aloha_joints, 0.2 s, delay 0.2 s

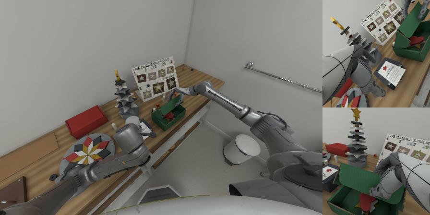R joints 35 50 -35 101 87 -48 4, 648 -164 165, -15 50 -85, 79 58 21, 38, tips 14 21 134, 25 74 135, 6 77 134, -12 78 131. L joints 24 21 -62 138 -14 -116 68, 452 69 178, 14 1 -99, -99 -8 -14, 58, tips 10 -1 134, 17 -102 136, 7 -47 80, -11 -44 71. Torso joints 842. Base. Head -8 48. Camera 132 -12 699, 66 -10 -74, -14 -99 0
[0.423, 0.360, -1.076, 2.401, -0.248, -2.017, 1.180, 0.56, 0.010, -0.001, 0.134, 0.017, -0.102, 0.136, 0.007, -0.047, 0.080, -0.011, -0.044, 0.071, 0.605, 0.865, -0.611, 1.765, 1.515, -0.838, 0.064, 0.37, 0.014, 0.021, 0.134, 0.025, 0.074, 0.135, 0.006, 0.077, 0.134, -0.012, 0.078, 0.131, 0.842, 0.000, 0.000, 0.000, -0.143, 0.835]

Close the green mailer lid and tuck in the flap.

[0.424, 0.360, -1.073, 2.398, -0.245, -2.015, 1.179, 0.56, 0.011, -0.001, 0.134, 0.017, -0.102, 0.136, 0.006, -0.047, 0.080, -0.011, -0.044, 0.071, 0.521, 0.861, -0.569, 1.777, 1.559, -0.766, -0.058, 0.20, 0.014, 0.031, 0.133, 0.025, 0.071, 0.135, 0.006, 0.074, 0.134, -0.012, 0.076, 0.131, 0.842, 0.000, 0.000, 0.000, -0.140, 0.835]
